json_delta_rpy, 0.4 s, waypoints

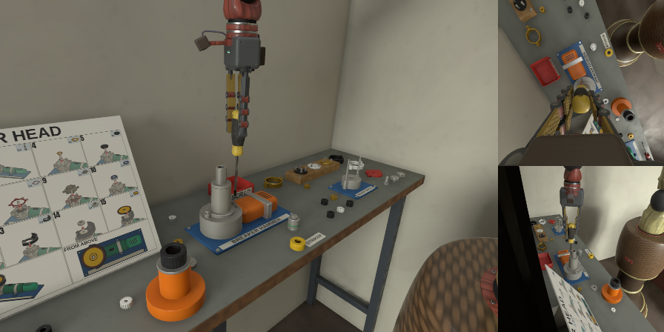R 580 -155 250, 0 1 -100, -78 63 0, 31. Camera 212 401 411, 49 -80 -36, -85 -53 3

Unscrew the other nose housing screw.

{"arm": {"position": {"x": -2.0, "y": 1.4, "z": -1.6}, "rotation": {"roll": 0.0, "pitch": 0.1, "yaw": -20.0}, "grip": 0.17}}
